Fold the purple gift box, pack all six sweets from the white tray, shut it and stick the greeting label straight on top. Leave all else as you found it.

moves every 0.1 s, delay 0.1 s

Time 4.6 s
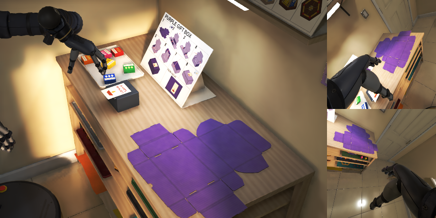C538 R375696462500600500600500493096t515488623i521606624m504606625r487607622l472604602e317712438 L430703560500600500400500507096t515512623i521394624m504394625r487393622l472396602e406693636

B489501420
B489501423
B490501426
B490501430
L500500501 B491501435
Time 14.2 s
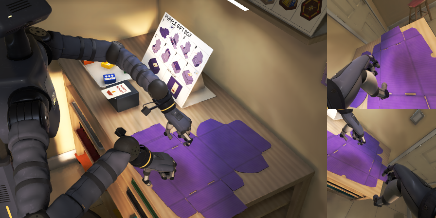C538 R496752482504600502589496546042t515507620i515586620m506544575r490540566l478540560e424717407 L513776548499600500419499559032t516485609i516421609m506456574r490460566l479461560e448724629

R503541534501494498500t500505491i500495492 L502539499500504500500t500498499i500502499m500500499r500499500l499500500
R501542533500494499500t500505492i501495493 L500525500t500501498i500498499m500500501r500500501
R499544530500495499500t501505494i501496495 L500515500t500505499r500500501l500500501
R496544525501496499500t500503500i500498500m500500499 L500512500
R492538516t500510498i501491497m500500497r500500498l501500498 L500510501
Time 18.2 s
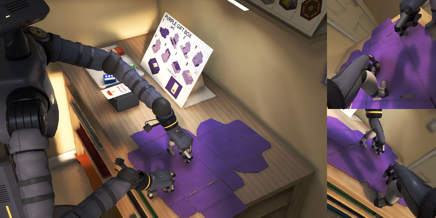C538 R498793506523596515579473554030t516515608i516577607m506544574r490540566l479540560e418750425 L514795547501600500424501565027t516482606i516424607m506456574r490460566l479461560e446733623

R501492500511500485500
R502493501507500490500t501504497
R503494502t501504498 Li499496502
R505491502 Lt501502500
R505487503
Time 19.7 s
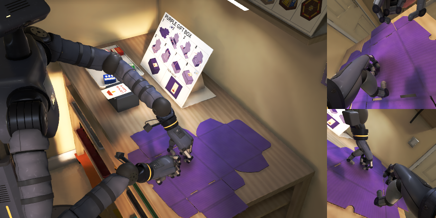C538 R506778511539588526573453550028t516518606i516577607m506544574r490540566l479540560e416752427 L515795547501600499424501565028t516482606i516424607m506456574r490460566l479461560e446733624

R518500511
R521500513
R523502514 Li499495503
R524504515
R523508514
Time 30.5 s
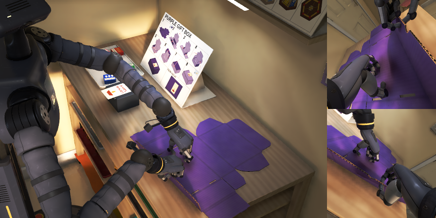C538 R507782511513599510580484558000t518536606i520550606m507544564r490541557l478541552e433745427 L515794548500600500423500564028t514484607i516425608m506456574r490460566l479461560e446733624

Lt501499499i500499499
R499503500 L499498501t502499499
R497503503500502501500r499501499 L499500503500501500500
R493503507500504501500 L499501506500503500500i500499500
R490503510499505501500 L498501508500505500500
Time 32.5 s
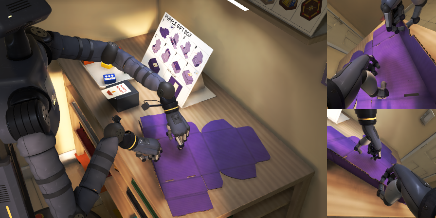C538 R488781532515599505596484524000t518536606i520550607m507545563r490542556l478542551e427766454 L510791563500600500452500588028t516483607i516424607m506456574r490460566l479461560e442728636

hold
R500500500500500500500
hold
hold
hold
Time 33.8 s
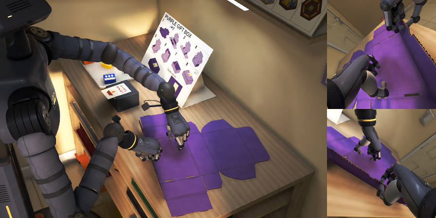C538 R488781532516599505596483524000t518536606i520550607m507545563r490542556l478542551e427766454 L510792563500600500451500587028t516483607i516424607m506456574r490460566l479461560e441728636

Rt500497500i500503500 L500512500
Rt500496500i500504500 L500511500
Rt500492501i499512500m500499503r500499502l500499501 L500514500
Rt499486500i498519500m500499507r500499504l501497503 L500515500
Rt497486501i497519500m500498507r501497505l501498505
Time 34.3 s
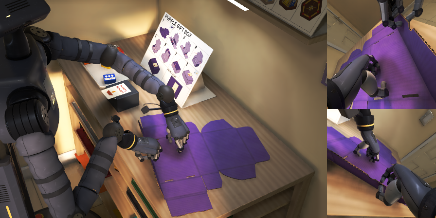C538 R488781532516599505596483524005t518530606i519555607m507545563r490542556l478541551e427766454 L510795563500600500451500587028t516483606i516424607m506456574r490460566l479461560e441730634

Rt499491500m500500506r500499506
Rt500499500m500500505l500500502
Rr500501503l500500502 Li500500501
Rr500500502 Lt499500500
Rr500500502
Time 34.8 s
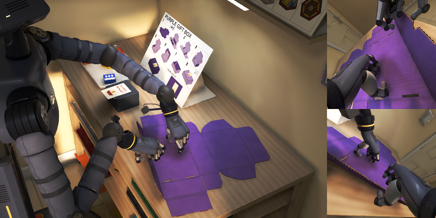C538 R488781532516599505596483524025t516519607i516574607m507543573r490541564l478539557e427766454 L510795563500600500451500587028t516483606i516424607m506456574r490460566l479461560e441730634

Rr500500502l501500502 Li499500502
R504501500500500500500t500499500
R508499500500499497500
R514496499501498494500i500501500l500500501
R522490498503497489500
R527485497505496485500t499499500i500502500 Li499498502
R526484493506495483500t498499500
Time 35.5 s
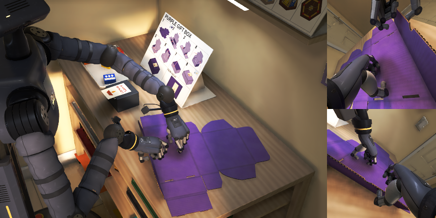C538 R493778532525597507593474526026t517518607i516575607m507543574r490540566l479539559e427765452 L510795563501600500451500587027t516482606i516425607m506456574r490460566l479461560e441730634

R520486486505494484500 Lt500500501
R506490470503491491500t499500499
R493495455502488497500e486454432
R486500448501486500500t501500500 Li499497503
R485506450501486500500 Lt500501501
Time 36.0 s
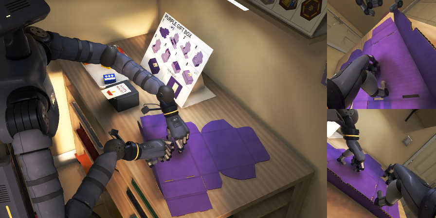C538 R498771520543588518581453536027t515517606i516576607m507543574r490540566l479539560e423753431 L510795563501600500451501587027t516482606i516424607m506456574r490460566l479461560e441730634

R492516466500489501500
R500525482500492501500
R506531492500495501500 Li499496503
R509530496500496500500
R517515501500496500500
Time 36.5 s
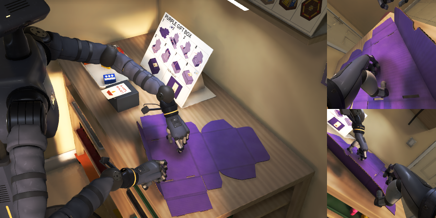C538 R494780505539588526573453550028t516517607i516577607m507543574r490540566l479539560e415735413 L510795563501600499451501587027t516482606i516425607m506456574r490460566l479461560e441730634

R524499505500495500500 Li499495503
R524493508500490501500
R519496509500485501500
R515497508500485500500
R512497508500486500500 Lt500501501
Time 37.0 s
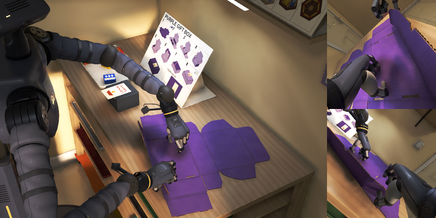C538 R502781508534588532564453561028t516517607i516577607m507543574r490540566l479539560e427730414 L510795563501600499451501587027t516482606i516425607m506456574r490460566l479461560e441730634

R510498509500487501500 Li498494503
R508498510500488501500
R506498510500489500500
R505498510500489500500 Lt499502500
R504497513500487501500t500501499 Li498493502
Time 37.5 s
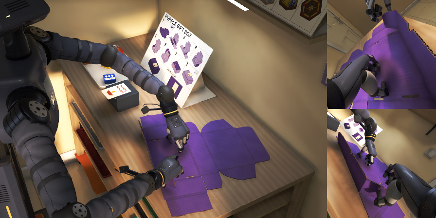C538 R506780513526588539548453574028t516517607i516577607m507543574r490540566l479539560e443716415 L510795563501600499451501587027t516482606i516425607m506456574r490460566l479461560e441730634

R502496516500484501500t500501499 Lt500502500
R499496519500482501500e532472521
R495498520499481501500e528477522 Li498493503
R491499520499481501500
R489500519500481500500
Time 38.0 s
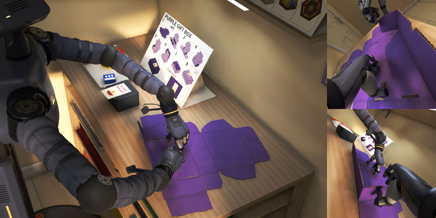C538 R504777521514588545525453585027t516518606i516577607m507543574r490540566l479539560e459701425 L510795563501600500451501587027t516482606i516424607m506456574r490460566l479461560e441731634

R487502518500481500500
R485503517500482501500
R487504513500485501500 Lt501502501i498493503
R494503506
hold
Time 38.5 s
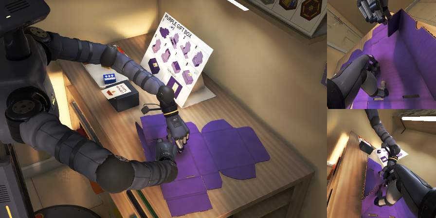C538 R496777530499588547496453588027t516518606i516577607m507543574r490540566l479539560e469696435 L510795563501600499451501587027t516482606i516424607m506456574r490460566l479461560e441731634

R502502500 Lt501503501
hold
R503502500
R511502500499500500500t500499500 Li498493503
R522502500499501499500
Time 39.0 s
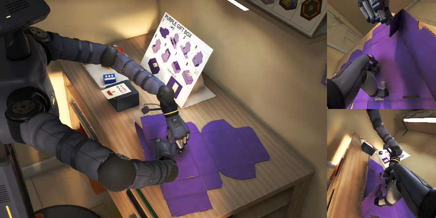C538 R495777530498588547495453588027t516518606i516577607m507543574r490540566l479539560e469696436 L510795563501600500452501587028t516483606i516423607m506456574r490460566l479461560e441731634

R536502499498501498500e506504510 Lt501502501
R546502498497502497500e508507513
R551505494495503496500e510503517
R551507490493504495500e511500519
R549510484491505494500e508499516
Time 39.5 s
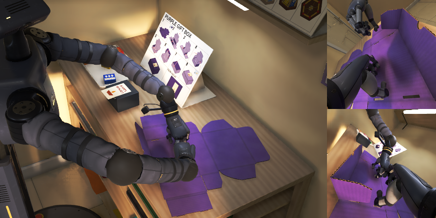C538 R516778528504591541495459591027t516517606i516577607m507543574r490540566l479539560e473698442 L510795563501600500452501587028t516483607i516423607m506456574r490460566l479461560e441731635

R546513479489507493500e507501513
R544515477487507492500e505502511
R543516477487507492500e505506511
R538517482489506494500
R529521487492504496500
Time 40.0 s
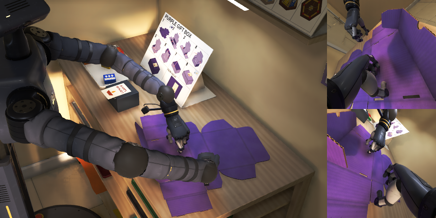C538 R539785516520596520502479598027t516517606i516577607m507543574r490540566l479539560e477699450 L510795563501600499451501587028t516483607i516423608m506456574r490460566l479461560e441730634

R520522493494503498500
R514523496496502500500 Lt501502500
R509519498 Li498494503
R504515500499500500500 Lt500501500
R502509502
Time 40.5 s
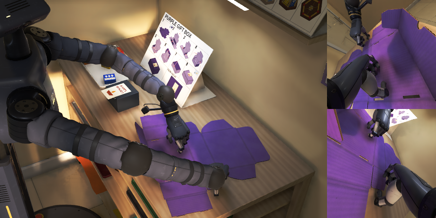C538 R547795513522597512505486599027t516518606i516577607m507543574r490540566l479539560e479706458 L510795563501600499452501588028t516483606i516423607m506456574r490460566l479461560e441730634

R501507504
R500507506
R499506508 L499515500501500501500
R499506508
R499506508t502500500 Li499495503
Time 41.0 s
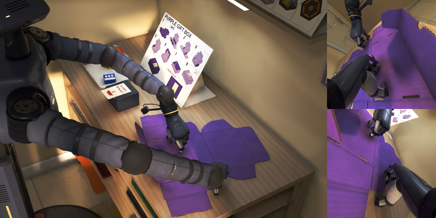C538 R547795514523597511506488599028t515517607i516577607m507543574r490540566l479539560e480706459 L510795563502600499451501587028t516483606i516423607m506456574r490460566l479461560e441731634

R499504507507498500500
R499501506515496500500
R498499504519496500500t503502499
R499498504520496499500t503503499
R499497503521495499500
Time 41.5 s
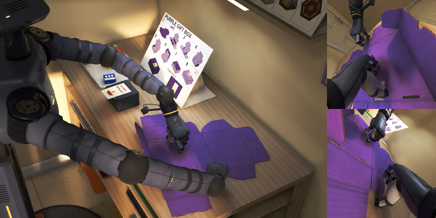C538 R546793515524593529501470595030t514515607i516577607m507543574r490540566l479539560e477712456 L510795563501600500451501587028t516483606i516423607m506456574r490460566l479461560e441731635

R499496504520495499500t504504499
R499497505514497500500
R499498506t504505498
R499495508503499501500
R499490509
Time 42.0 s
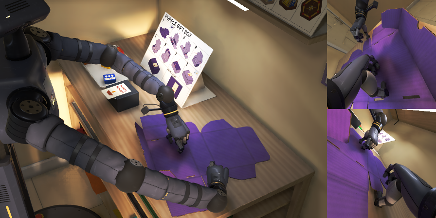C538 R546790514523584549496450587028t516517607i516577607m507543574r490540566l479539560e475721457 L510795563501600500451501587028t516483606i516423607m506456574r490460566l479461560e441730635

R498487511
R498486513
R497487515
R497488516
R496492516
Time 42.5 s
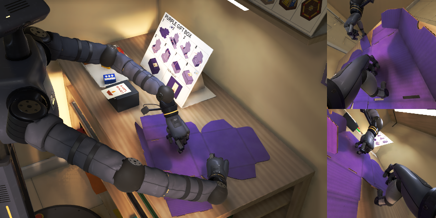C538 R546781517523583550496449586025t516520606i516577607m507543574r490540566l479539560e475716452 L510795563502600500451501587028t516483606i516423608m506456574r490460566l479461560e441730635

R497496516t504499500 Lt501500501
R497500516
R496503518t503497501
R495506520t503496501 L499515501
R495508520t503495502 Li499496503
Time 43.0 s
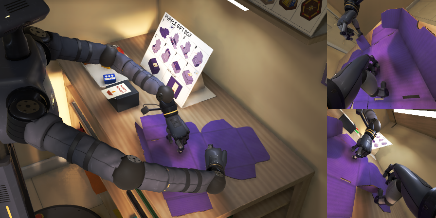C538 R544776523523583550496449586023t516522605i516577607m507543574r490540566l479539560e475712451 L510795563502600500451501587028t516483607i516423608m506456574r490460566l479461560e441730634

R494511524t503494502
R493512528t503492503
R493515530t503489503
R497505528t501495501e503502511
R495508525t500498500e503503512 Lt500501500
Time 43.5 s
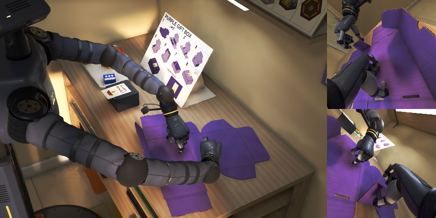C538 R541779536522583551495449586030t519515607i516577607m507543574r490540566l479539560e477713454 L510795563501600499451501587028t516482607i516423608m506456574r490460566l479461560e441731635

R496511524t499499500
R498511516t498501499 Li499497503
R501506507t498502499 Lt500501501
Rt498502499
Rt499502499
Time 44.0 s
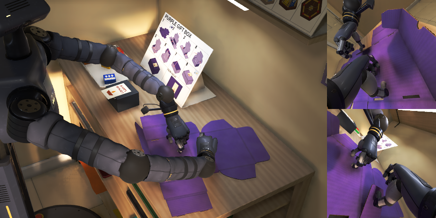C538 R539782544523583551496449586030t517515607i516577607m507543574r490540566l479539560e478715459 L510795563502600499451501587028t516483606i516423608m506456574r490460566l479461560e441730634

Rt499502499
Lt499501501
R502501499
R497496493498498502500
R491489486496496503500
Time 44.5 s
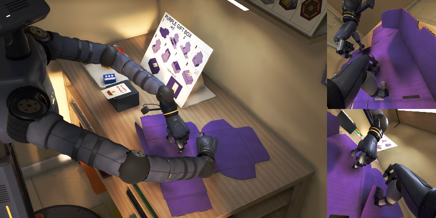C538 R538781543522583551495449586027t516517606i516577607m507543574r490540566l479539560e478715459 L510795563501600499451501587028t516483607i516423608m506456574r490460566l479461560e441730634

R484484476493493505500
R479483467491492506500 Lt498500500
R479490460489493506500
R480500456489494505500
R483507454488494505500
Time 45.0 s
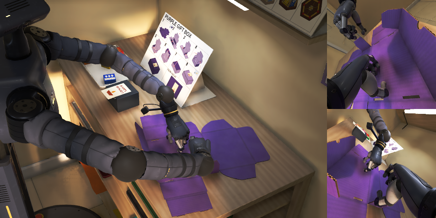C538 R527774527510591539489462592027t516517606i516577607m507543574r490540566l479539560e476700448 L510795563502600499451501587028t516483607i516423608m506456574r490460566l479461560e441730634

R486509453488494505500e492489483
R495513453488494504500e493499487 Li499497502
R504517453487494503500e497503495
R511519454487494503500e500509501
R513521457488494503500
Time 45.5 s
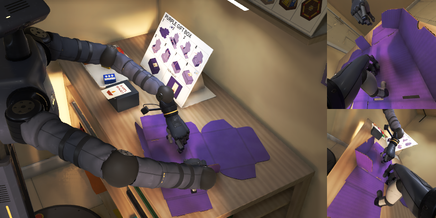C538 R522780502502598520481481596027t516517606i516577607m507543574r490540566l479539560e472696439 L510795563501600499451501587028t516483606i516423608m506456574r490460566l479461560e441731635

R510525466490496502500
R508526477493498501500 Lt498500501
R506527486496499500500
R505525492
R504520497
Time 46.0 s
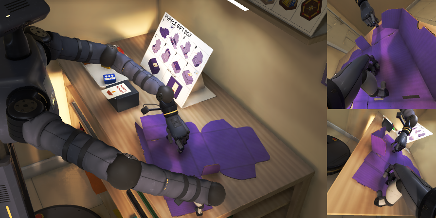C538 R525792487499600507476493597027t516517606i516577607m507543574r490540566l479539560e473703443 L510795563501600499451501587028t516483607i516423608m506456574r490460566l479461560e441730634

R503514500
R502508502 Lt497500500i499498502
R500507504
R500507507 Lt497500501
R499507509
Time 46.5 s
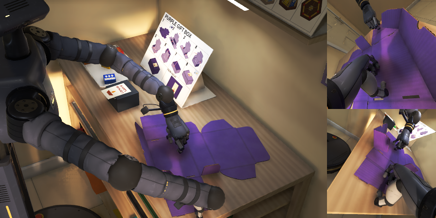C538 R526795487500600506476494597027t516517606i516576607m507543574r490540566l479539560e474706445 L510795563502600499451501587028t515482606i516423607m506456574r490460566l479461560e441730634

R499507509
R499506508i499501501
R499505507504499503500 Lt498501501
R499503506508499503500
R500501505510499504500
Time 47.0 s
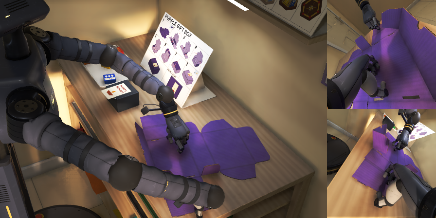C538 R525795489499600509476491597030t516515607i516577608m507543574r490540566l479539560e474706445 L510795563502600500451501587028t515482607i516424607m506456574r490460566l479461560e441730634

R500500505511500504500t501503499
R500499505511500504500t501504499i500499500
R500496505511499503500
R500489505512499503500
R500481506514500504500t500505498
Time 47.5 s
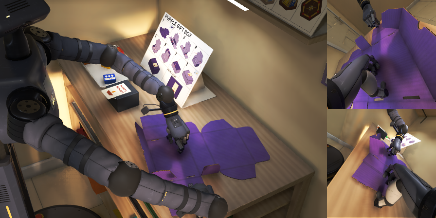C538 R525793489495596526477473594030t516515608i516576608m507543574r490540566l479539560e473712445 L510795563501600500451501587028t515483607i516424607m506456574r490460566l479461560e441730635

R500473508515500505500t500506497
R499470510514499504500
R499468513509499503500 Lt498500501
R498468516
R497469520
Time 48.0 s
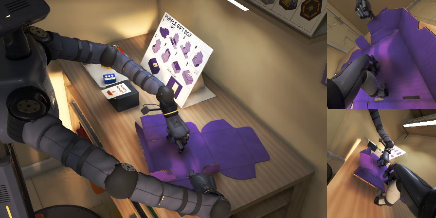C538 R524777492490589545479454586025t516520605i516576608m507543574r490540566l479539560e471711442 L510795563501600500451501587028t515483607i516424607m506456574r490460566l479461560e441730634

R496471523e497476489
R496476524t500499500
R496482524t500499501
R496488525t500498501 Lt498501501i499498503
R496490528t500498501
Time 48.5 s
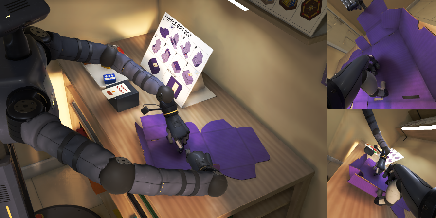C538 R521763504489589545478454586025t516520606i516576608m507543574r490540566l479539560e470700437 L510795563501600500451501587028t515482606i516423607m506456574r490460566l479461560e441730634

R495493529
R495494530t500499500
R494497532t500499500
R494498535
R493500536 Li499497502
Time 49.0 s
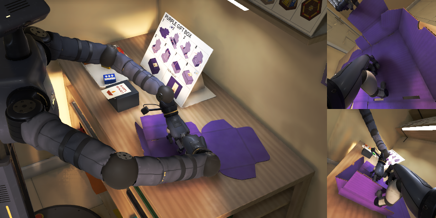C538 R517759520489589545479453586027t516517606i516576608m507543574r490540566l479539560e471698439 L510795563502600499451501587028t515483607i516424608m506456574r490460566l479461560e441730634

R494502536
R494505534
R495507530
R498506518
Li499497502
